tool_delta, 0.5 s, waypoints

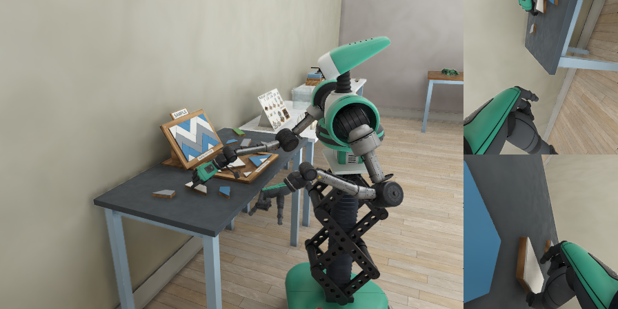R -184 745 1597, -51 74 44, -65 0 -76, 38, tips 15 10 124, 15 83 125, 6 43 74, -10 40 66, -21 39 59. L 101 661 1132, -36 76 -53, 83 0 -56, 72, tips 15 12 123, 15 -105 124, 6 -43 74, -10 -40 66, -22 -39 60. Base. Camera 773, -1 35 94, 100 3 0

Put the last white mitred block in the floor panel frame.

R506500506500499500475t501513499i502484498m500500498r500500498l500500499 L500500500500500500499t500500500i500500501m500500500r500500500l500500500 B500500500
